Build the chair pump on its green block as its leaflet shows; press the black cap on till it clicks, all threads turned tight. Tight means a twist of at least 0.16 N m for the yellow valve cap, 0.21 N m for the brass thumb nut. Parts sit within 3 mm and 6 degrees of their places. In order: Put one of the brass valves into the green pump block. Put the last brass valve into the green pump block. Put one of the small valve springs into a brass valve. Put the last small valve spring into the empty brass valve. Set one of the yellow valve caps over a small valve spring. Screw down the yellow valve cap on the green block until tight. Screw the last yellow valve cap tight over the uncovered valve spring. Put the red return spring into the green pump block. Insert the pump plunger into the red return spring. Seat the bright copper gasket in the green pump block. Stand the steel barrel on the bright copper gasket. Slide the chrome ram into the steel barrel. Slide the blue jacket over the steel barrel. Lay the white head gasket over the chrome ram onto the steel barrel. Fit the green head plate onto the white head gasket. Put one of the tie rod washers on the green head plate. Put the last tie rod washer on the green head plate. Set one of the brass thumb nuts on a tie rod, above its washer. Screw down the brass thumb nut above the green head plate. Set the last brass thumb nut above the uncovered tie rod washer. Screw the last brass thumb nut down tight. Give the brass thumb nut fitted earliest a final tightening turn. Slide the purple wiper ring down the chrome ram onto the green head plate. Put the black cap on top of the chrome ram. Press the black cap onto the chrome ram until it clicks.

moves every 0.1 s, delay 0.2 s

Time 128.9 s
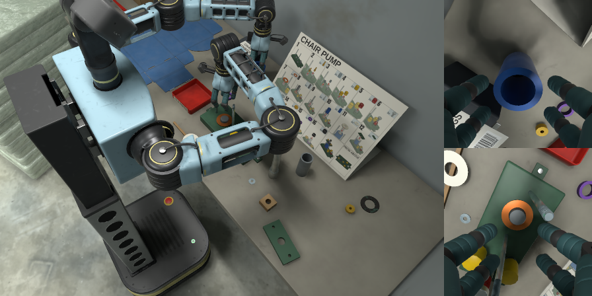C556 R504710440500600501540499592038t518472631i519527631m481527631r481473631e534660370 L535720494500600500476500403057t518537631i519463631m481463631r481536631e459663488

R539477469
R552495460500501500500
R559508454
R562517452500501500500
R562521452e503513444
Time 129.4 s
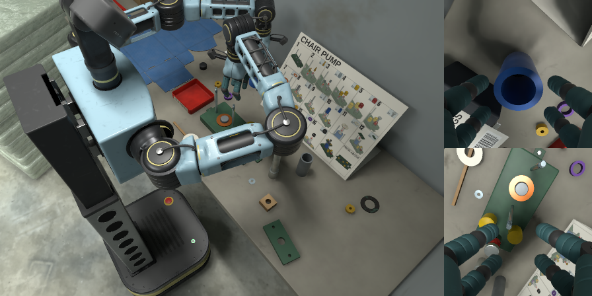C556 R514694432500600500541500591036t518474631i519526631m481526631r481475631e536654360 L535720494500600500476500403057t518537631i519463631m481463631r481536631e459663488

R562522452499501500500e499511447
R562523452e496508453
R562523452
R562524453499501499500
R560526455
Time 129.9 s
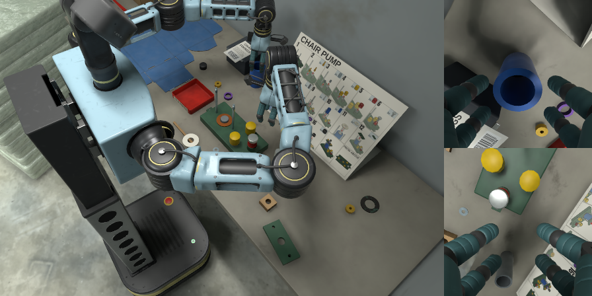C556 R540702413499600501542500591036t518473631i519526631m481526631r481474631e537659337 L535720494500600500476500403057t518537631i519463631m481463631r481536631e459663488

R553528460500501499500
R543531466
R530530476
R517526486
R508519494
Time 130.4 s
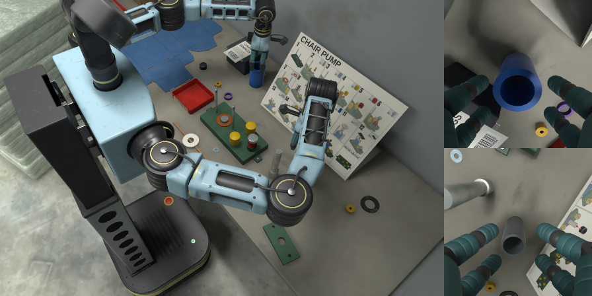C556 R564713395499600501543500590036t518473631i519526631m481526631r481474631e534663324 L536720494500600500476500403057t518537631i519463631m481463631r481536631e459663488

R502510498
hold
hold
hold
hold
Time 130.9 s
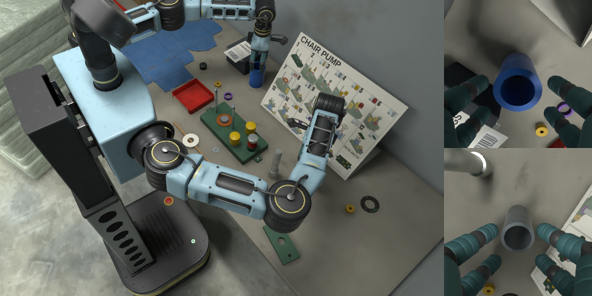C556 R569720391500600500543500590036t518473631i519526631m481526631r481474631e534666323 L535720494500600500476500403057t518537631i519463631m481463631r481536631e459663488

hold
R498499501
hold
R498499501
R498499501
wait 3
R498506500
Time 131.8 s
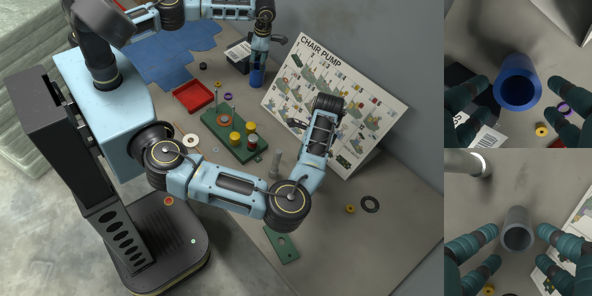C556 R568720392500600500543500590036t518473631i519526631m481526631r481474631e534666323 L535720494500600500476500403057t518537631i519463631m481463631r481536631e459663488

R498514500t500504500i500496500m500496500r500503500
R498519500t500504499i500495499m500495499r500506499
R499519500t500504500i500496500m500496500r500504500
R499513499t500504500i500496500m500496500r500504500
Rt500504501i500497501m500497501r500503501
Rt500504501i500497501m500497501r500504501
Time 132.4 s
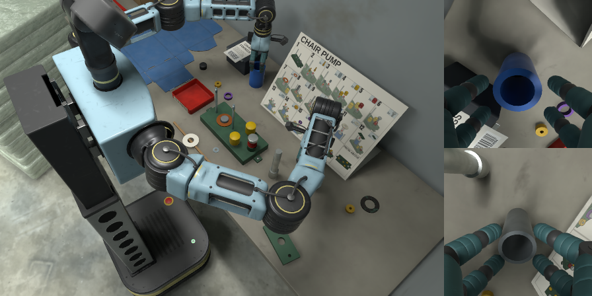C556 R568726392500600500543500590029t518477630i519523630m481523630r481478630e534667323 L535720494500600500476500403057t518537631i519463631m481463631r481536631e459663488

Rt500505500i500496500m500496500r500504500
Rt500500499i500495500m500495500r500505500
Ri500499500m500498500r500500499
Rt500507498i500492497m500492497r500509497
Rt500513496i500485494m500485494r500516494
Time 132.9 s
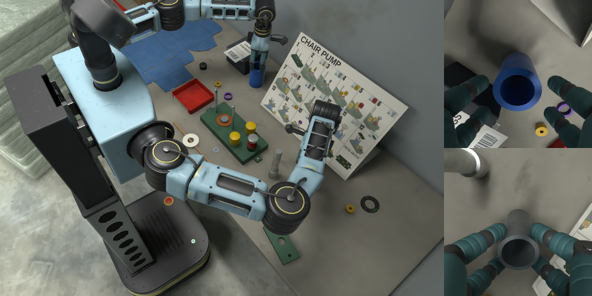C556 R568727391500600500543500590022t519481631i519519631m481519631r481482631e534668323 L535720494500600500476500403057t518537631i519463631m481463631r481536631e459663488

Rt500513496i500485494r500517494
R498498501i500485494
R497492504t500509497m500486494
R496484509
R492477524t500509497i500483494m500484494r500516494e507491520
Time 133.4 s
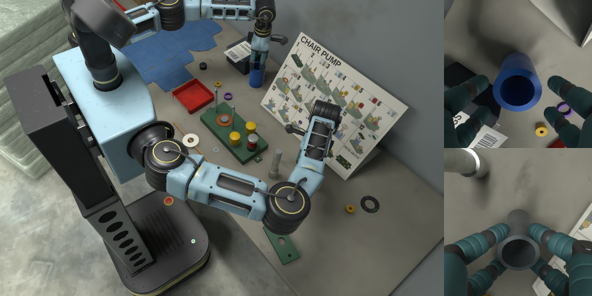C556 R568727391500600500543500590017t519484630i519517631m481517630r481484631e534668323 L536720494500600500476500403057t518537631i519463631m481463631r481536631e459663488

R487473540i500485494m500486495r500515494
R481471555499501500500t499510497i500482493m500484494r500517493
R476471563t499511496i500481492m500482493r500520492
R471472565t499513495i500478490m500479491r500522490
R466472564
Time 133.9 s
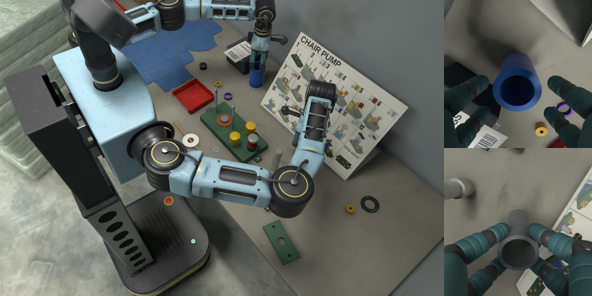C556 R564719405500600500543500590016t519485630i519517631m481517630r481484631e536665331 L536720494500600500476500403057t518537631i519463631m481463631r481536631e459663488

R459471559501501499500e499488552 Le503501497
R453470553e496485546
R445471544 Le501500498
R440471536
R435471527
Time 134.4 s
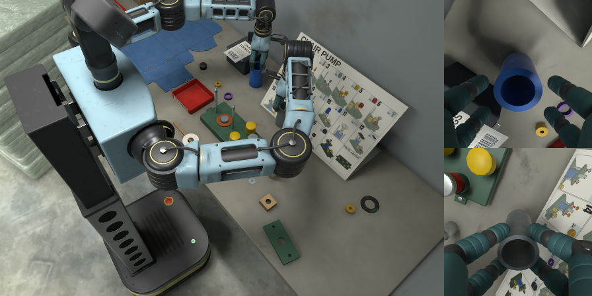C556 R547706432500600499545500590016t519485630i519517631m481516630r481484631e537660356 L535721494500600500476500403057t518537631i519463631m481463631r481536631e459664488

R431473519
R428477511500501501500
R428483506
R433493502
R443505499
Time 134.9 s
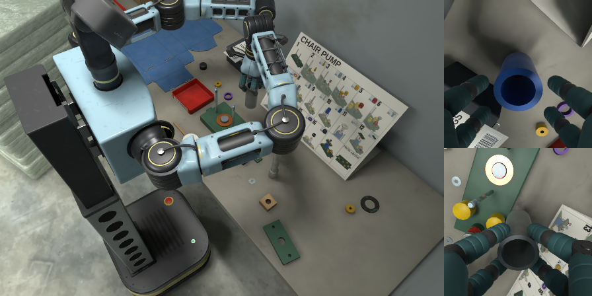C556 R519696440501600500545500589016t519485630i519517631m481516630r481484631e534655367 L535720494500600500476500403057t518537631i519463631m481463631r481536631e459663488

R461521498
R478536498
R490544498500501500500
R496544498
R498535498
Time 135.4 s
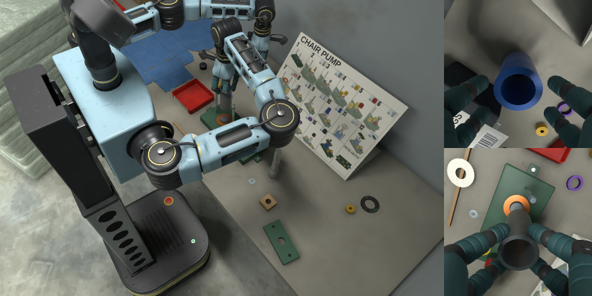C556 R504703441500600499546500589016t519485630i519517631m481516630r481484631e533657371 L535720494500600500476500403057t518537631i519463631m481463631r481536631e459663488

R499525499
R499514499
hold
hold
hold
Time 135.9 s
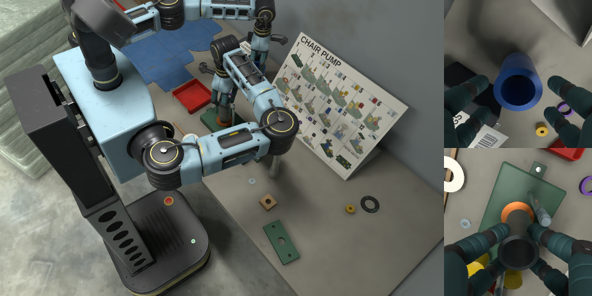C556 R503716440500600499546500589016t519485630i519517631m481516630r481484631e533664371 L535720494500600500476500403057t518537631i519463631m481463631r481536631e459663488

hold
hold
hold
R500498498
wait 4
R499499499
R498500499
R498501499
R499501499t499512496i501478490m501480491r501522490
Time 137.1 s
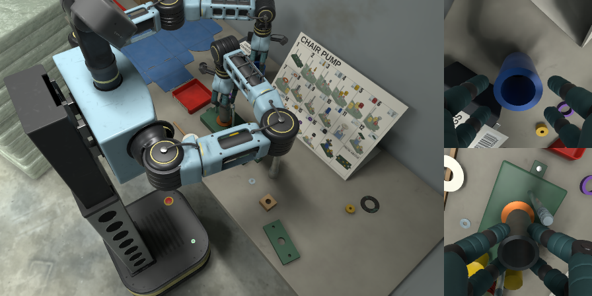C556 R504716440500600499546500589015t519485630i519517631m481516630r481484631e534665370 L535720494500600500476500403057t518537631i519463631m481463631r481536631e459663488

R499502499i501478490m501480491r501522490
R499503499i501478490m501480491r501522490
R499504499i501478490m501480491r501522490e500499500
R499505499i501478490m501480491r501522490
Ri501478490m501480491r501522490
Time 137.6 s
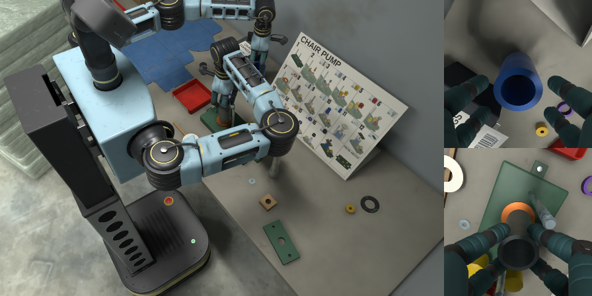C556 R503717440500600499546500589016t519485631i519517631m481516630r481484631e534665370 L535720494500600500476500403057t518537631i519463631m481463631r481536631e459663488

Ri501478490m501480491r501522490
Ri501478490m501480491r501522490
Ri501478490m501480491r501521490
Ri501478490m502480491r501521490
Ri502478490m502480491r502522490
R499500499t499506498i501489496m501489496r501511496
Rt500501500i500501500m500501500r500501500
Rt500498500i500502500m500502500r500498500
Rt500496500i500504500m500504500r500496500
Rt500491500i500507500m500507500r500492500
